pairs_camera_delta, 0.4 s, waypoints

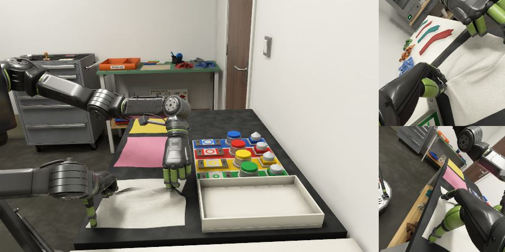R -242 213 728, 6 83 56, 0 -56 83, 96, tips 15 -15 121, 24 102 126, 6 106 125, -10 40 66, -21 39 60. L -43 168 770, 8 93 36, 7 -37 93, 0, tips 18 -47 123, 24 -60 125, 6 -42 123, -11 -43 56, -22 -41 51. Base. Camera 494, -2 -92 -38

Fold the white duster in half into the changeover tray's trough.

R: position x=+1 y=-1 z=-1 rotation rx=-0.3 ry=+0.0 rz=+0.0 thumb thumb_x=+1 thumb_y=-1 thumb_z=-2 index index_x=+1 index_y=+3 index_z=-1 middle middle_x=+0 middle_y=+0 middle_z=+0 ring ring_x=+0 ring_y=-1 ring_z=-1 little little_x=+0 little_y=+0 little_z=+0 | L: position x=+0 y=+0 z=+0 thumb thumb_x=-2 thumb_y=-6 thumb_z=-3 index index_x=-1 index_y=+5 index_z=-2 middle middle_x=-1 middle_y=+1 middle_z=-1 ring ring_x=+0 ring_y=+0 ring_z=+0 little little_x=+0 little_y=+0 little_z=+0 | base forward=+0 left=+0 turn_left=+0.0
